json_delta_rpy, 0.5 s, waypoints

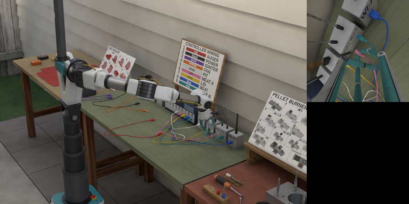R 693 -505 51, 42 3 -91, -90 -7 -43, 38, tips 0 53 154, 9 6 201, -11 6 201. Base. Camera -840 -2488 1330, 45 80 -40, 87 -50 0

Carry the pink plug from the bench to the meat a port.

{"arm": {"position": {"x": 25.2, "y": 2.4, "z": 3.2}, "rotation": {"roll": -0.2, "pitch": -0.4, "yaw": 0.5}, "grip": 0.14, "index": {"index_x": -15.6, "index_y": -1.7, "index_z": -5.1}, "middle": {"middle_x": 15.8, "middle_y": -1.3, "middle_z": -5.0}}, "base": {"forward": 0.0, "left": -0.1, "turn_left": 0.0}}
